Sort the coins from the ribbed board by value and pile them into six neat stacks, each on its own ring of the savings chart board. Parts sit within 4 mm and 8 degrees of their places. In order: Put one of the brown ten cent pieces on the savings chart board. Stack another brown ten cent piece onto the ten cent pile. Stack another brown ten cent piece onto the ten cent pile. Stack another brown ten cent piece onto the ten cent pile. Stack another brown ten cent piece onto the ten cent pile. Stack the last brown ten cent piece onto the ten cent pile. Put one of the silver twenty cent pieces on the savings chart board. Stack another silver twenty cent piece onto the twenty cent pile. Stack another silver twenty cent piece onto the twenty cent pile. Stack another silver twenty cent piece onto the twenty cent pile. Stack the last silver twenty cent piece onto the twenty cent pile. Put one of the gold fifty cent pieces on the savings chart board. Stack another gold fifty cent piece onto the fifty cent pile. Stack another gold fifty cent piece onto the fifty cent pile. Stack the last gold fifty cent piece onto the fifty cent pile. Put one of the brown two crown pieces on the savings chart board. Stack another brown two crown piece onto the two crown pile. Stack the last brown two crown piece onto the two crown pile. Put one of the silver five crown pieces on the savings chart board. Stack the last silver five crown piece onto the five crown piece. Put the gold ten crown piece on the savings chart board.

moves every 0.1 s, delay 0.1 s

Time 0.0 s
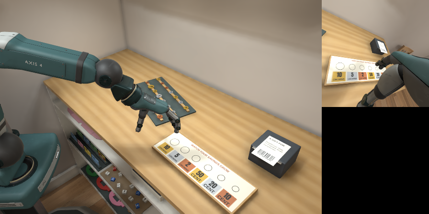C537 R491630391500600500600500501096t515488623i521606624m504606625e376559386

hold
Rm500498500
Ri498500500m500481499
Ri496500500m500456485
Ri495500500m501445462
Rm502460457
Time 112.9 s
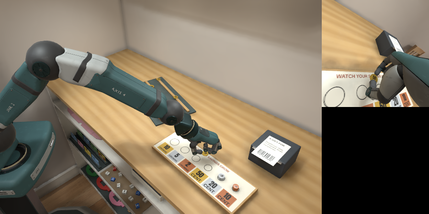C537 R531667392500600500600500502009t518530607i518563608m506545563e427568387

R503507482500503500500
R501505491
R500501496
hold
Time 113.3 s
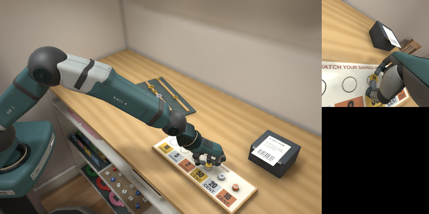C537 R532670384500600500600500497009t518530607i518563608m506545563e429570384

hold
R500505500
R499509499
R499508499
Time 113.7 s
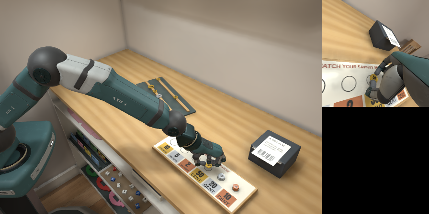C537 R532670384500600500600500497009t518530607i518563608m506545563e429571383

R500504500t499504498i501495498
R500502500t500501499i500498499
Rt500499500i500501500
Rt500497501i499503500
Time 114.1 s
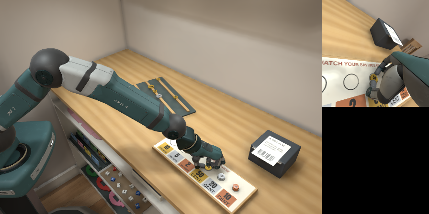C537 R532673384500600500600500497009t518530607i518563608m506545563e430571383

Ri500502500
Rt500499500i500502500
R500499500t500499499i500503500
R500496500t500499499
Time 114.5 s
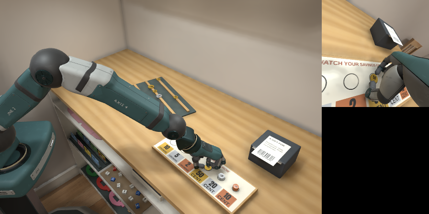C537 R532673383500600500600500497012t518528607i518565608m506545563e430571383

R500492501m500499502
R499489504m500499506
R498487510500499500500m500498507
R495486520500496500500m500499507
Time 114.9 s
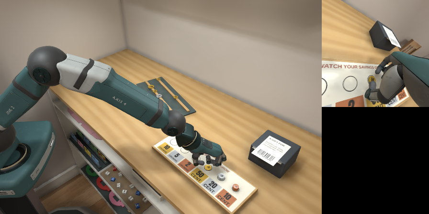C537 R532669385500600500600500497014t518527606i517567608m506543567e429570384

R493487530500494500500m500500505
R491492540500493500500m500501504
R490497548500492500500
R489500552500491500500
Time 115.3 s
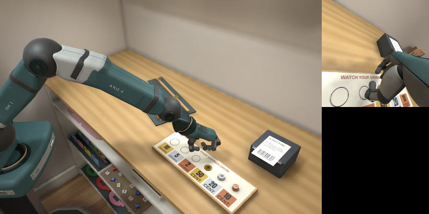C537 R529665399500600500600500506014t518527606i517567608m506543573e425567388

R488500553500491500500
R488500552500491500500
R488500552500491500500
R488500553500491501500
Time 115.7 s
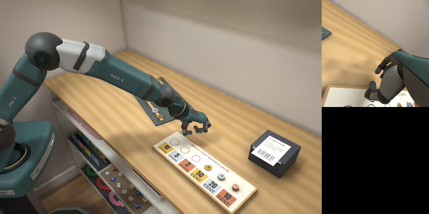C537 R524665421500600500598500520014t518527606i517567608m506544574e423566396

R488500553500491501500
R488500553501491500500
R488500553501491500500
R488500553501491500500
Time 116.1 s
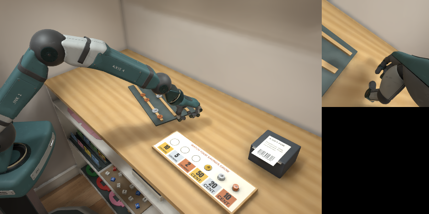C537 R520665443500600500594500533014t518527606i517567608m506544574e422567404

R487500552500491500500
R487499552500491500500
R487500552501492500500
R488504552501492500500
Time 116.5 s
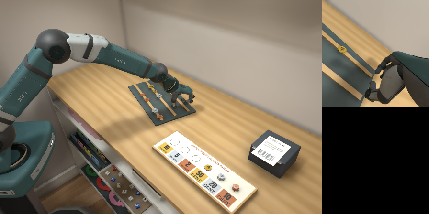C537 R515665465500600499589501546014t518527606i517567608m506544574e422569413

R488506551500492500500
R489508545500493500500
R491508537501495500500
R493507526501496499500
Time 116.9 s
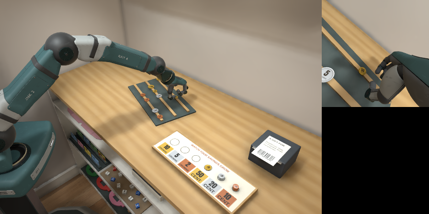C537 R511668485500600499584501555014t518527606i517567608m506544574e422575422

R495506517
R497504509500499500500
hold
hold
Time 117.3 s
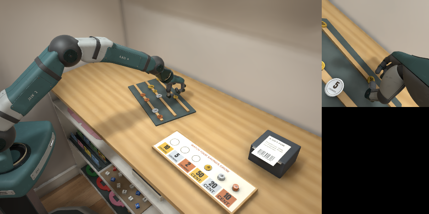C537 R509670491500600500582500558014t518527606i517567608m506544574e423579426

hold
R500504500
R500508499
R500508499
R500505500
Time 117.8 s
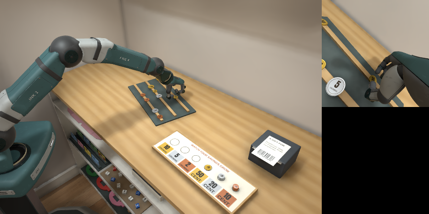C537 R509672491500600500582500558014t518527606i517567608m506544574e423579426

R500502500
hold
Rt500505500i501495500
hold
Ri500495500
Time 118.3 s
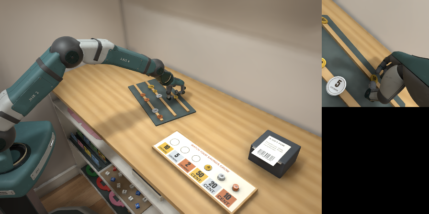C537 R509673491500600500582500558010t518529606i518565608m506544574e423580427

Ri500495500
Rt500499499i500498498
Rt500502498i501496497m500500498
Rt500504497i501495497m500500497
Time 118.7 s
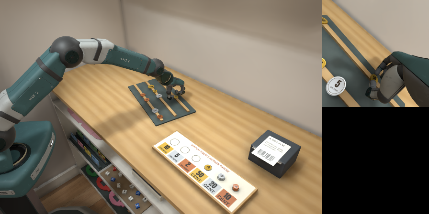C537 R509673491500600500582500558009t518529607i518562608m506544574e423580426

R500496500t500505498m500500497
R500492499t500505498i501494498m500500497
R501489495m500500497
R502487490500502500500i501493497m500500497
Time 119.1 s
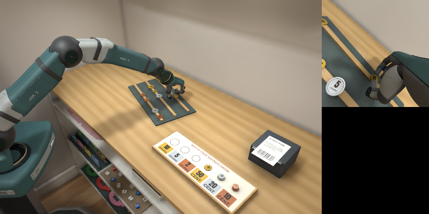C537 R509671491500600500582500558008t518530606i518563608m506544570e423579426

R504486480500503500500
R507487470500505500500m500500497
R510492460500507500500
R511497453500508500500m500500497
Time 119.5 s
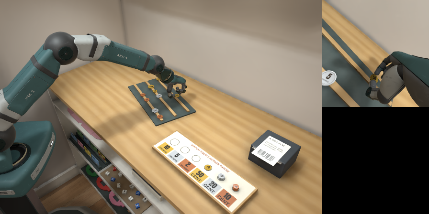C537 R511666483500600500584500554008t518530607i518563608m506544567e422574422

R512499449500508500500
R512499448499508500500m500501498
R512500447499508500500
R513500448500509500500
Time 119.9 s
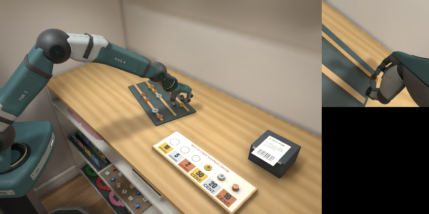C537 R515665462500600500590500543009t518530607i518563608m506544564e422569413

R513500448500509500500
R512500448499509500500
R512500447499509500500
R513500447500509500500
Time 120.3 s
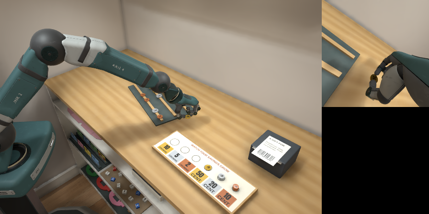C537 R520665440500600500595500531009t518530607i518563608m506545563e422566404

R512500447500509500500
R512500448500509500500
R512499447500509500500
R512500447499509500500
